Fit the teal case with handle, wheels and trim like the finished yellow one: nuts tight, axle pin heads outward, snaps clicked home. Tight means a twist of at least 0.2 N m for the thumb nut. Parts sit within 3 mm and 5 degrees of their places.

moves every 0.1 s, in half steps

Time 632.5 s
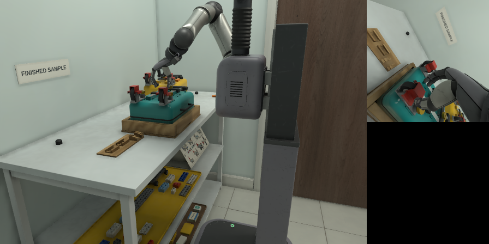C518 R480544511505598521406497533039t513513605i519565605m505565605r492534555e532476558

R500468498
hold
hold
hold
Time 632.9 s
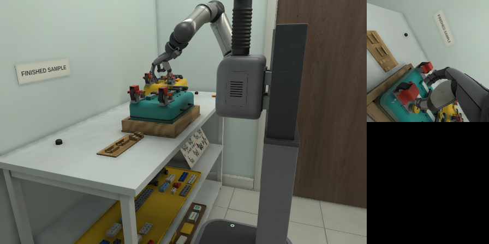C518 R480540511505598521406497533040t513513605i519565605m505566605r492534556e534476559

hold
B500501500
B500508500
B500519500
R497500493 B501532500
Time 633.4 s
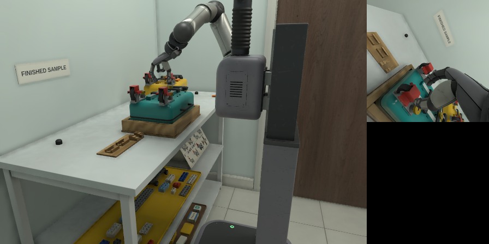C518 R479540508505598520406497533040t513513605i519565605m505566605r492534556e532476555

B501544501
B501553501
B501559501
B501562501
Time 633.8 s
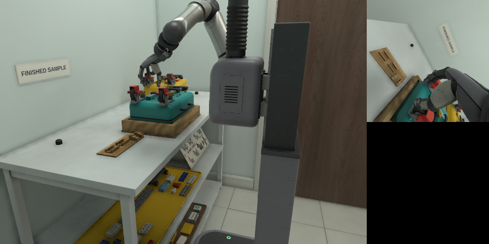C518 R472540490505598521406497533040t513513605i519565605m505566605r492534556e525476534

B501563501
B501560500
B501555500
B500547501
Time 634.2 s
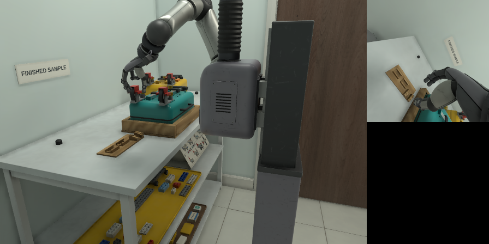C518 R462540461505598521406497533040t513513605i519565605m505566605r492534556e516476510

B500536501
B500524500
B500512500
hold
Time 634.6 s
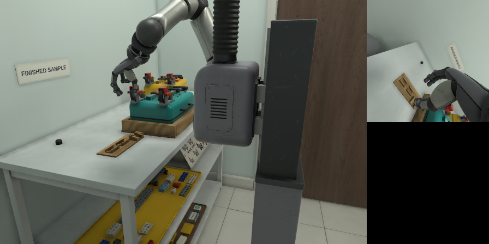C518 R458540450505598521406497533040t513513605i519565605m505566605r492534556e512476499

hold
hold
hold
hold
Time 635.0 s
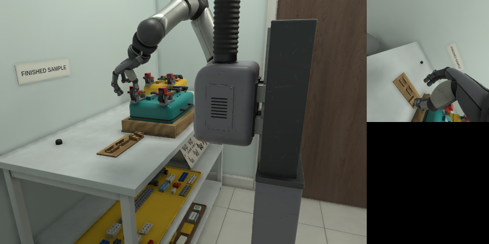C518 R458540451505598521406497533040t513513605i519565605m505566605r492534556e512476499

hold
hold
R476512510498500500500
R447528523496500501500
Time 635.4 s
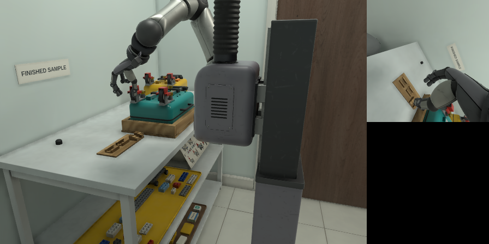C518 R457541451505598520406498533040t513513605i519565605m505566605r492534556e512476499

R411546541494500501500e457534523
R386560555491500503500e446546529
R371568562489500502500e438556529
R364572565489498504500e437560525
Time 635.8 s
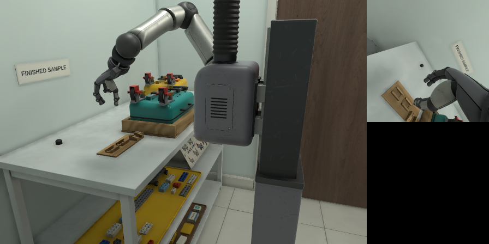C518 R438551460504599515406499533040t513513605i519565605m505566605r492534556e504482503

R362574566489498504500e438564519
R362574566491498504500e437568513
R362576566491500504500e435574509
R362574566491500504500e433578500
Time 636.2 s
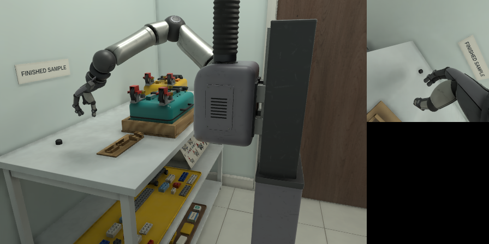C518 R415563470503600509405500532040t513513605i519565605m505566605r492534556e493493505

R362574566489500504500e434584494
R362572566489500504500e433590486
R373568560489500504500e437594478
R386560555491500504500e444592474
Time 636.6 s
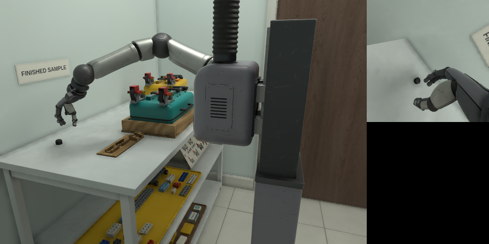C518 R395574480502600504405501533040t513513605i519565605m505566605r492534556e482508504

R409548544
R429536532495498503500
R456522518
hold
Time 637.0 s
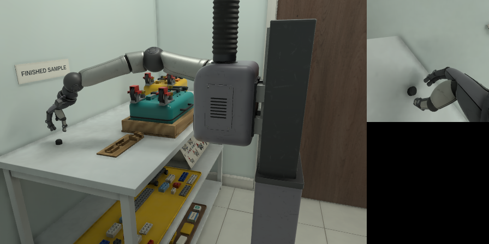C518 R382581486501600500405501532040t513513605i519565605m505566605r492534556e475520499

hold
hold
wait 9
R502496498
hold
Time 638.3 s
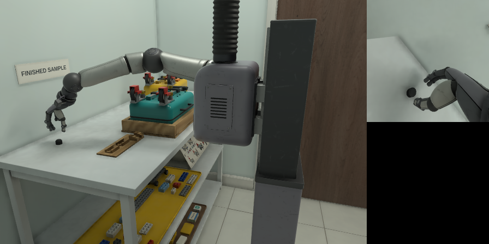C518 R381581487500600500405500532040t513513605i519565605m505566605r492534556e475521498

hold
hold
R498514498
R496532499500502502500
R494546499
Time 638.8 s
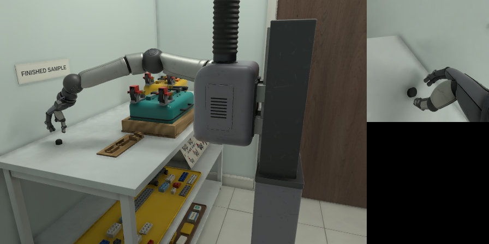C518 R381583486500600500405500532040t513513605i519565605m505566605r492534556e474522498

R494550499t500505500i501496500m500496500
R496546499500500500500t500506500m500495500
R498540498i500496500m500495500
R500526498t500505500i500496500m500495500
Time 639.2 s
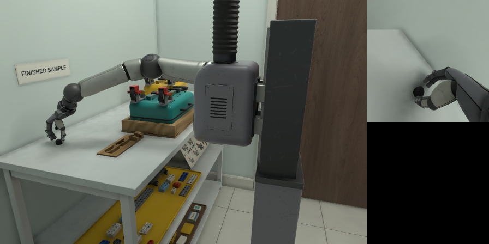C518 R380591487500600500405500532031t513518605i520561605m505561605r492534556e473526496

Rt500505500i500496500m500495500
Rt500505500i500496500m500495500
Rt500505500i500496500m500495500
R502498500t500505500i500496500m500495500
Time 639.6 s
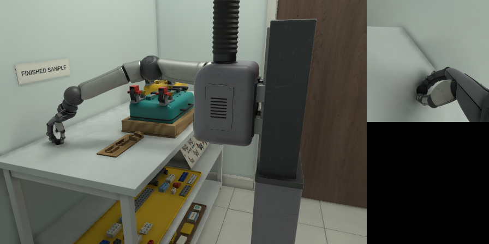C518 R380593486500600500405500532021t513523605i520556605m505556606r492534556e473527496

Rt499500500i500496501m500499500
Rt500503499i499500500m500498499
Rt500508498i499499499m500496498r500500499
Rt501513496i499497498m500494497r500500497
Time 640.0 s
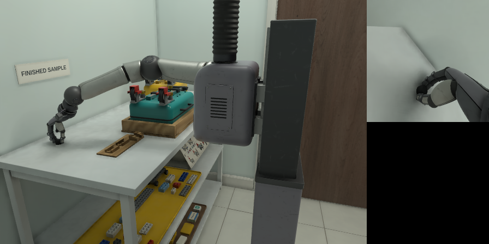C518 R380593487500600500405500532019t513523605i520555606m505555606r492534556e473527496

Rt501515495i500494498m500493497
Rt501514496r500500498
Rr500500498
Rr500500498
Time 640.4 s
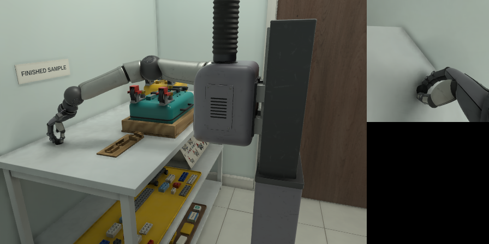C518 R380593487500600500405500532017t513525604i520555605m506554605r492534553e473527496

Rr500500498
hold
Rr500500498
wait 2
R504478501r500501498
R509462506
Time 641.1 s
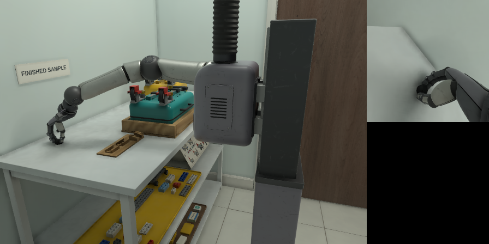C518 R380593487500600500405500532017t513525604i521555605m506554605r492534549e473527496

R520452516500498500500e520470534
R533454528500494500500
R557456557500490500500r500501499
R581454582500488500500
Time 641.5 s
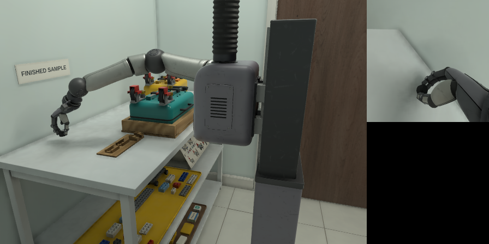C518 R385585491500600500405500530017t513525604i521555605m506554605r492535547e477521504

R600450599500486500500
R609448605500484500500e614464610
R611448607500482500500
R611450607498482500500
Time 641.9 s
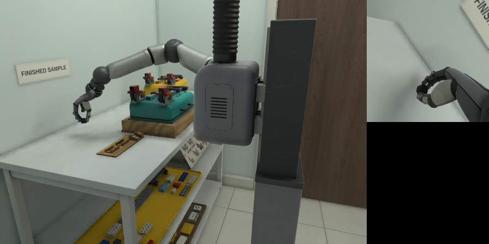C518 R399578507500600500403500523017t513525604i521555605m506554605r492536547e495513522

R612448610498482498500
R612450610500482498500
R612450610500482498500e630526556
R612454610500482500500
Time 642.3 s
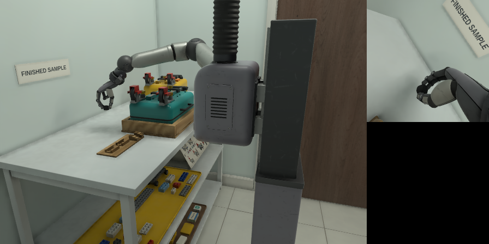C518 R420569528500600500401500511017t513525604i521555605m506554605r492536547e517514534

R614456610500482500500
R614460612500482500500
R614462612500482498500
R612464612500482498500
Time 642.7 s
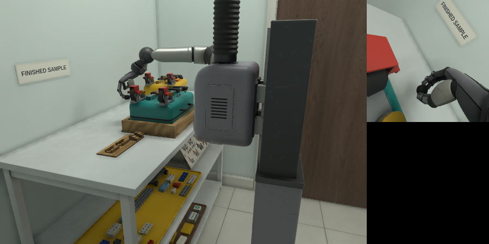C518 R439562547499600500400499502017t513525604i521555605m506554605r492536547e536521539

R612466612500480498500
R612466612500480500500
R610468609500482500500
R605470604500484500500
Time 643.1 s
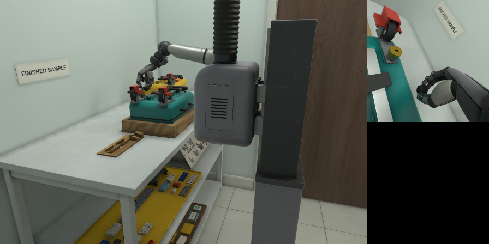C518 R455557564500600500400500492017t513525604i521555605m506554605r492536547e546526539

R588482587502486498500
R569498567502488498500
R547514545
R530524528500494500500
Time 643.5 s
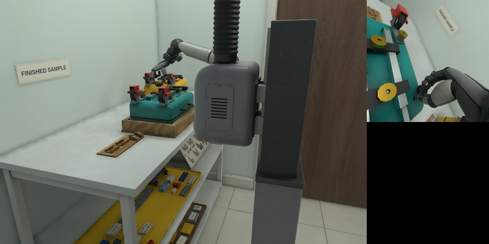C518 R470556579500600500401500484017t513525604i521555605m506554605r492536547e548528539

R516520515
hold
hold
hold
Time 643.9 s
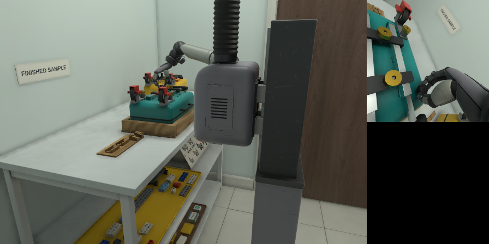C518 R472558581500600500402500482017t513525604i521555605m506554605r492536547e548529539

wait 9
R498498498
hold
Rt502513496i498494498m499493498
hold
hold
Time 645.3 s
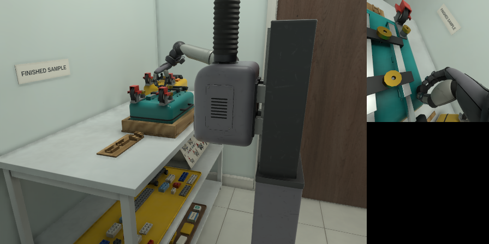C518 R472558581500600500402500482017t514525604i520555605m505554605r492536547e548528539

R499504496
R497508495
R497508495500502500500
hold
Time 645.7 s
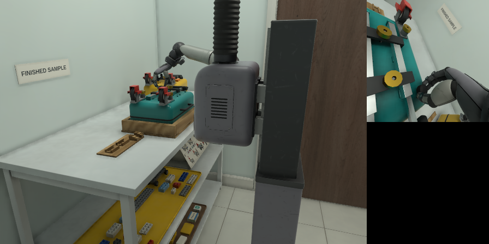C518 R471559581500600500402500483017t514525604i519555605m505554605r492536547e548529539

Rt500513497m500494498
R498500498
R498504498
R498506498
